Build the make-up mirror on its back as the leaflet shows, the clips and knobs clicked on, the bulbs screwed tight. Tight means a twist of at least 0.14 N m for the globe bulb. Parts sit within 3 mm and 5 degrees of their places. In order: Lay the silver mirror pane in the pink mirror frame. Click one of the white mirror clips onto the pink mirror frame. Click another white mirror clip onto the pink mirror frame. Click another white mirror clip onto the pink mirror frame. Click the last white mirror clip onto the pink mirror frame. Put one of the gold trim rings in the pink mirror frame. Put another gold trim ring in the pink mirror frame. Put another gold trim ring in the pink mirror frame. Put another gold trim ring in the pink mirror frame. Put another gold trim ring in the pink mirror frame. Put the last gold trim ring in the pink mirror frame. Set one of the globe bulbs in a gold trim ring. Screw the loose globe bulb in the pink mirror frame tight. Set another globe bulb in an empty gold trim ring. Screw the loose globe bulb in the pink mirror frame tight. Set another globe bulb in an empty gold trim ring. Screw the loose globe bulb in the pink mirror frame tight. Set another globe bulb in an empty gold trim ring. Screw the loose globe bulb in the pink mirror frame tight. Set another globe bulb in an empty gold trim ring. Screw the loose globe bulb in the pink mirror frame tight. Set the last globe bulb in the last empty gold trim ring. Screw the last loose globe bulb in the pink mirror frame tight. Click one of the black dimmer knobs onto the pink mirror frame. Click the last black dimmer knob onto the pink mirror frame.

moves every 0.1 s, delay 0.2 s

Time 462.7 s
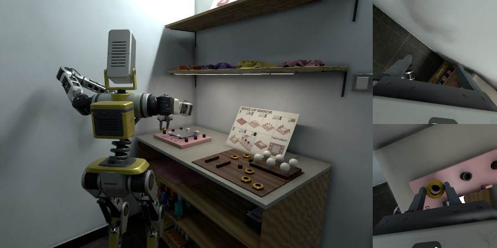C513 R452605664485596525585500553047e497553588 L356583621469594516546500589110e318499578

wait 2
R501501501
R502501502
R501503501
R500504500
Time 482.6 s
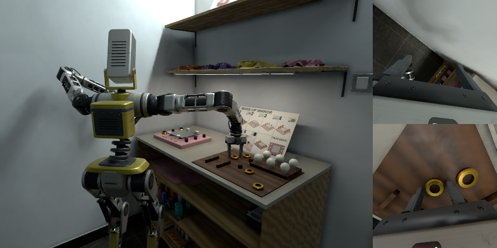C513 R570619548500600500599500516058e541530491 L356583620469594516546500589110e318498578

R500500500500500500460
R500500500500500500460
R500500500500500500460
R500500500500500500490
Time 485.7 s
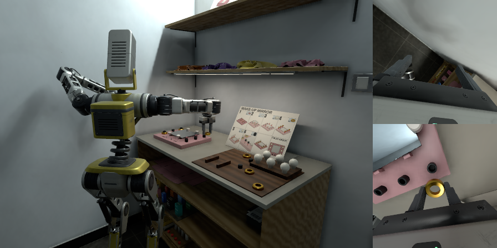C513 R534605630500600499587501550046e536545558 L356583620469594516546500589110e318499578

R498505505
hold
hold
hold
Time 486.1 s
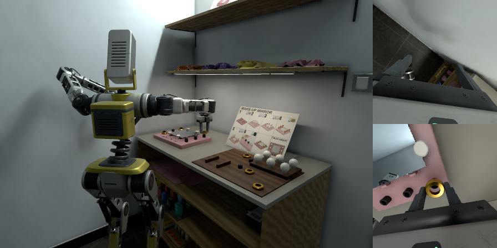C513 R531606637500600500585500552046e531546565 L356583620469594516546500589110e318499578

R500503500
R499506501
R499507501
R499506501
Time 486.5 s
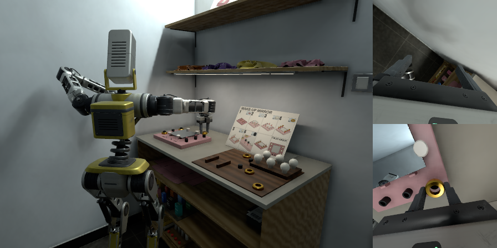C513 R531607637500600500585500552046e531546565 L356583620469594516546500589110e318499578

R500507500
R500509499
R500510499
R500509500
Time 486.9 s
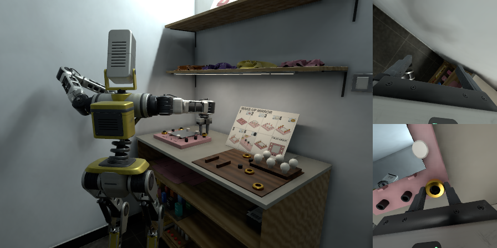C513 R530610637500600500585500552046e530547566 L356583620469594516546500589110e318499578

R501506500
R500504500
hold
hold
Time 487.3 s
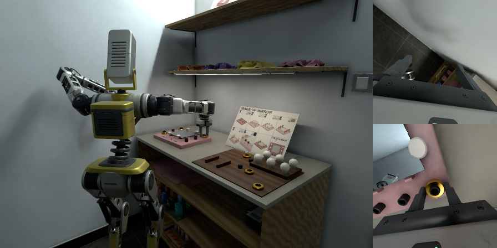C513 R530614637500600500586500552046e530549566 L356583620469594516546500589110e318499578

R500500500499500500512
hold
hold
R500500500
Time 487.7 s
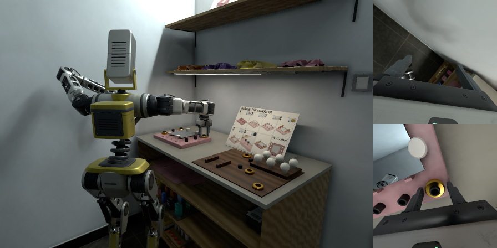C513 R530614637500600500586501552058e529549566 L356583620469594516546500589110e318499578

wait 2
R501494500
R503487498501503500500
R511480492502513500500
R520478485503523501500
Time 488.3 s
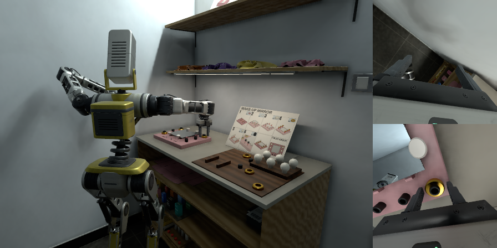C513 R530612637500600500586500551058e529549566 L356583621469594516546500589110e318499578

R527481480504530502500
R531486476504533501500
R534490473504534500500
R536492470505535500504
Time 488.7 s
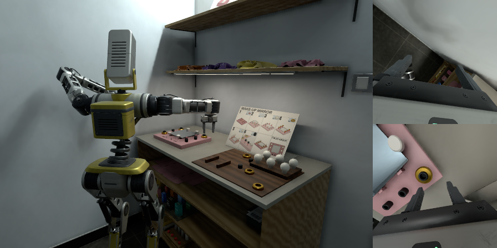C513 R540604630499600505598500518058e536545557 L356583620469594516546500589110e318499578

R537494467505535499500
R538495464504535498500
R537496461504534498500
R536497458504533498500
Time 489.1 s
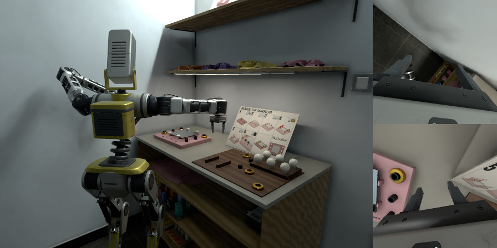C513 R556600617505599511594500466062e543543541 L356583620469594516546500589110e318499578

R535497456503532497500
R533498454502532497500
R530498453502531497500
R528499451502530497500
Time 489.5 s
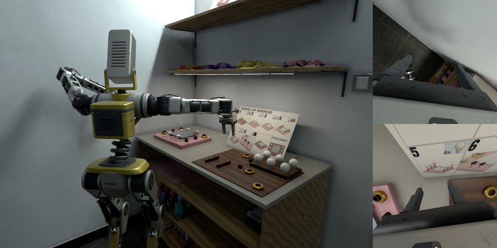C513 R572599599514598512566500425062e547540524 L356583620469594516546500589110e318499578

R526499449501529496500
R523499448501529496500
R520499447501528496500
R518500445500528496500e492493470
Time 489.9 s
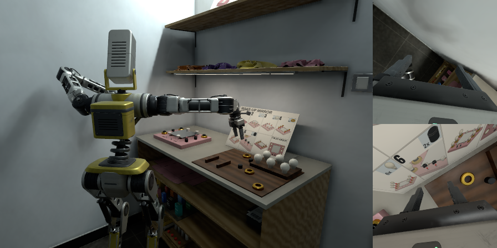C513 R584598577524597506527500404062e546536508 L356583620469594516546500589110e318499578

R515500444499528497500
R513500444499528497500
R510500443499528496500
R507500443499529496500e488492476
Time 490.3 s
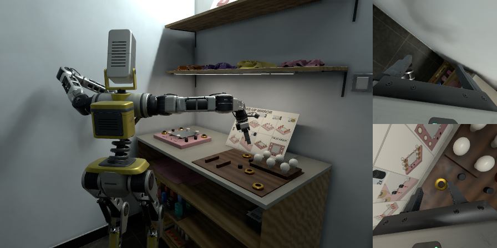C513 R591598553529595495484500401062e543533495 L356583620469594516546500589110e318498578

R503500443498529497500e488494478
R501501443497529497500e488495480
R498501442497529497500e487495480
R495501442497530497500e487493482
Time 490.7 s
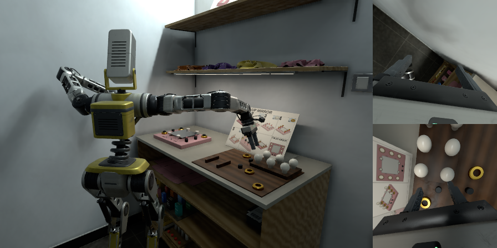C513 R594598528529594480444500417062e537529484 L356583620469594516546500589110e318498578

R492502442496530498500e488495484
R489503443496531498500
R486504444496532498500
R484504445495533499500
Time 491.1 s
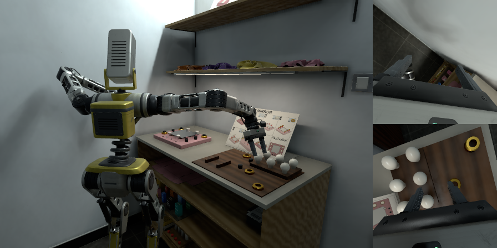C513 R592599503520591464413500450062e532527476 L356583621469594516546500589110e318498578

R482506446495534499500e492501491
R480508448495534499500e493505491
R479512452496533500500e495506493
R480515458496531501500e499508497
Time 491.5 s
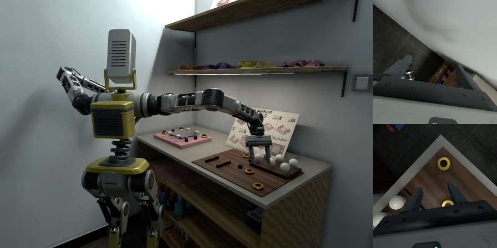C513 R585602479501588453400500499062e528525471 L356583620469594516546500589110e318498578

R485519469497524501500e502511500
R491521482498515501500e503512502
R496515492499507501500e503510502
R499508499
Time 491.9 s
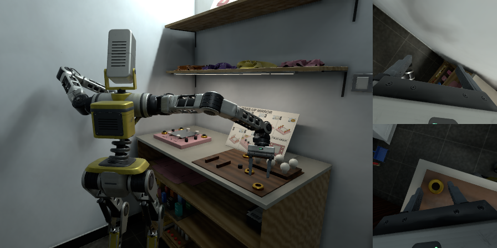C513 R577609462480586452408500539062e527529469 L356583620469594516546500589110e318498578

R500504500
hold
R500500500
hold
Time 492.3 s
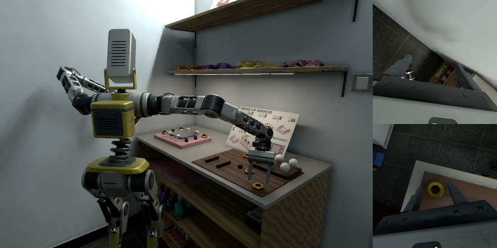C513 R577613461478585453409500542062e528532470 L356583621469594516546500589110e318498579

R500500500500500500495
R500506500
R501511500
R501514500
R501513499
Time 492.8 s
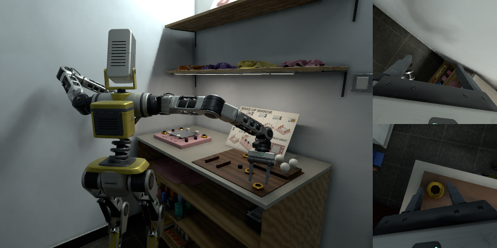C513 R577614461478585453409500542057e528532470 L356583620469594516546500589110e318498579

R501508500
hold
R500500500
R500500499500500499460
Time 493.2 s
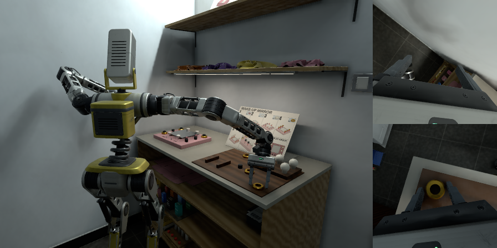C513 R577619461478585453409500542057e529535471 L356583620469594516546500589110e318498579

R500500499500500499460
R500500500500500500460
R500500500500500500490
R500500500500500500490
R500500500500500500490
hold
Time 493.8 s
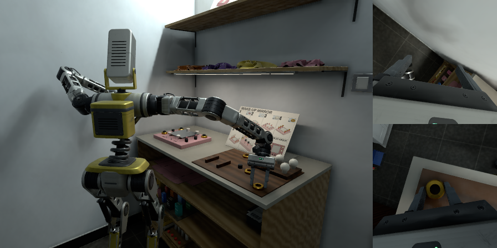C513 R577619461478585453409500542047e529535471 L356583620469594516546500589110e318498579

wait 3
R500493501500499500500
R500486503500497500500
R501477513500491500500
R503471525500484500500e496483497
R505473538499477500500e498486500
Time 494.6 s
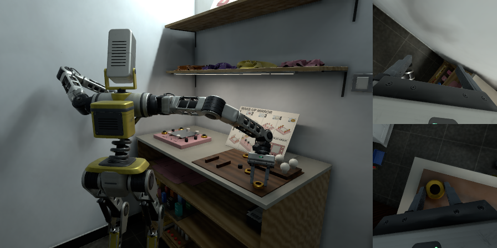C513 R577616462479585452408500540047e529533470 L356583620469594516546500589110e318498579

R506479547500473501500
R506485553500471501500
R505489555500472500500
R504493556500474500500e510500512
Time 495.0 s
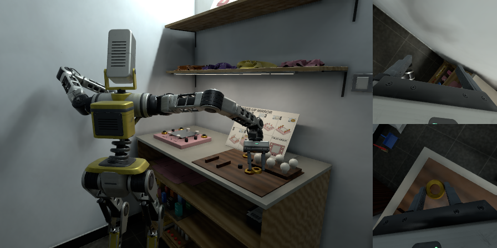C513 R579604477495585448400500509047e527526470 L356583620469594516546500589110e318498578

R503495556500475500500e512504514
R501496556500476500500e513504516
R498497556500477500500e514505519
R496498557500478500500e515507522
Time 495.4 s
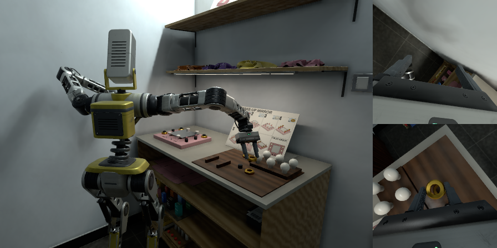C513 R581601501517585450405500469047e532525476 L356583620469594516546500589110e318498578

R495498557500478501500e515508524
R493498556501479501500e514510524
R490499555501480500500
R488499556500481500500
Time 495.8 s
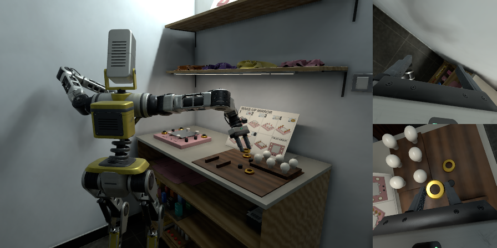C513 R579599526532585458421500439047e538527486 L356583620469594516546500589110e318498578

R486500556500481500500
R484500554500482500500
R482500553500482500500
R479500553500481500500
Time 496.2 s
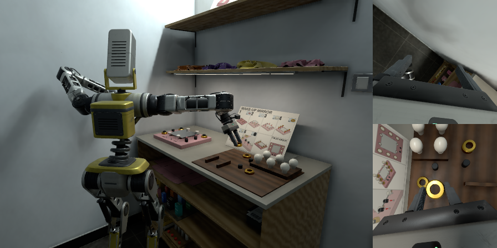C513 R573599550543585469442500418047e544532498 L356583621469594516546500589110e318498578

R477500553501481500500
R476500552501482500500
R474501552500482500500
R472501551500481500500
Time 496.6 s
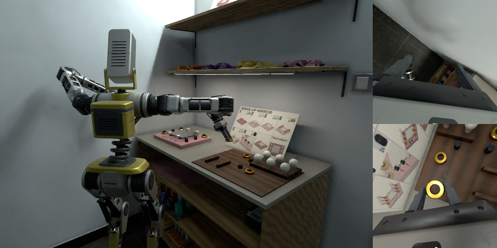C513 R564599573549585483467500406047e547538513 L356583620469594516546500589110e318498578

R471501549500480500500
R470501548500480500500e495508535
R468501548501480500500
R466501548501479500500
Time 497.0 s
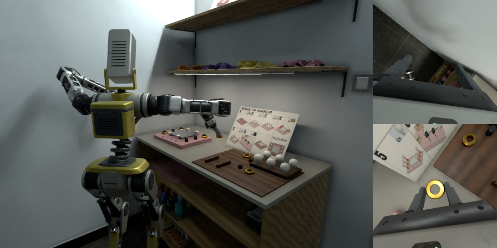C513 R552599595552585497495499400047e546544529 L356583620469594516546500589110e318498578

R465502547500478500500
R464501546500476500500
R463501546500475501500
R462501545501474501500
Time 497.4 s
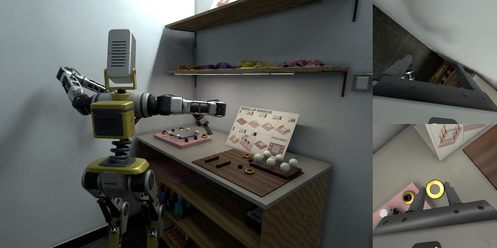C513 R537600616551585513527499404047e542547545 L356583620469594516546500589110e318498578

R462501545501473500500
R461502544500471500500e485501525
R459502543500470500500e485500523
R458502542501468500500e485500521
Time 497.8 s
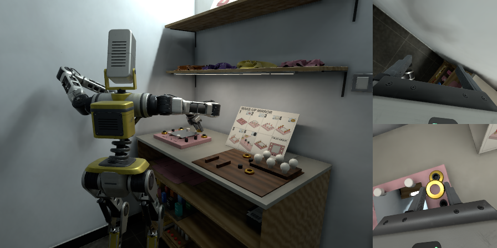C513 R520600636541585532562500421047e535549557 L356583620469594516546500589110e318498578

R457503541500466501500
R457503539500465501500
R457502536500465501500
R457502533501465501500
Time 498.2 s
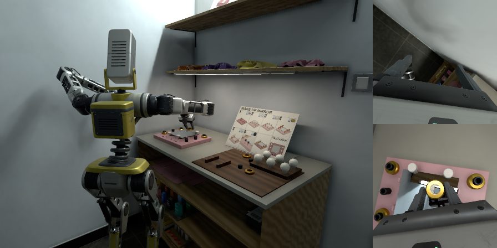C513 R502601654522586547591499459047e528550567 L356583620469594516546500589110e318498578

R458502532501465501500
R460504529500465500500
R462504526500466500500
R469504521501472500500
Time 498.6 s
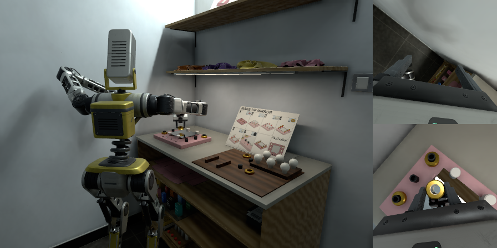C513 R483602669495585552599500510047e518551576 L356583620469594516546500589110e318498578

R478504515501480500500
R489505508500489500500
R497505502
R500504500
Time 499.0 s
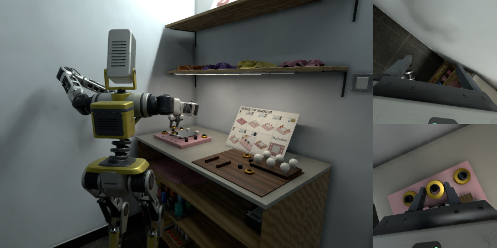C513 R469604678474585545587500549047e505553585 L356583621469594516546500589110e318498578

hold
hold
hold
R501499498
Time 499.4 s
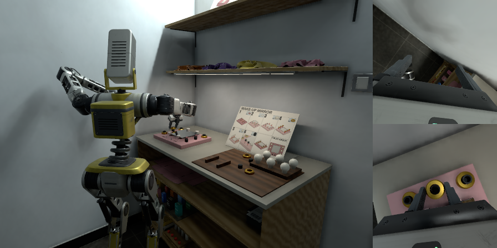C513 R468606679473585544585500552047e503554585 L356583620469594516546500589110e318498578

R501499497
R501501498
R500504500
R500506500
R500506500
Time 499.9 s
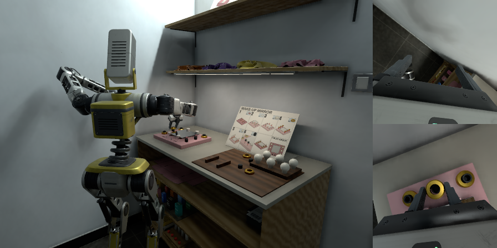C513 R469606678473585544585500552047e504554585 L356583620469594516546500589110e318498578

R500507500
R500508500
R500509500
R500509500
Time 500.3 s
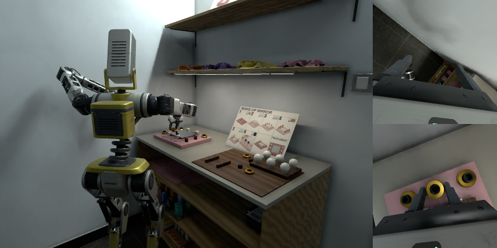C513 R469609678473586544585500552047e503555585 L356583620469594516546500589110e318498578

R500506500
R500504500
hold
hold
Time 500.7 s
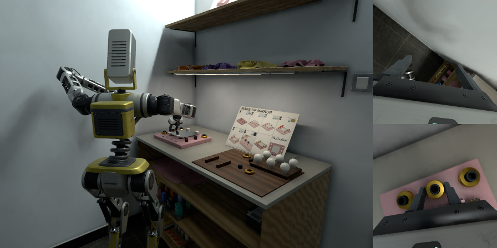C513 R469612678473585544585500552047e503556585 L356583620469594516546500589110e318498578

R501500500500500500511
hold
R500500500
hold
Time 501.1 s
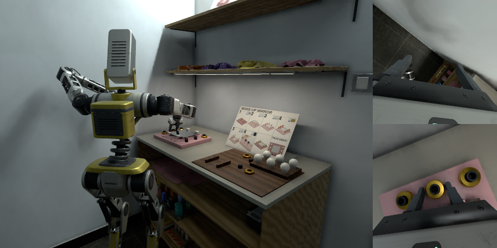C513 R469612678473585544585500552058e502557585 L356583620469594516546500589110e318498578

hold
R501494499
R504487496
R513482486
R523481475499500499500
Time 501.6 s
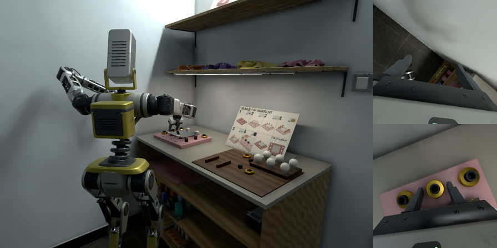C513 R469611678473585544585500552058e503556585 L356583621469594516546500589110e318498578

R532484467498500499500
R535488462498499499500
R537493459497499499500
R538496458497500499505
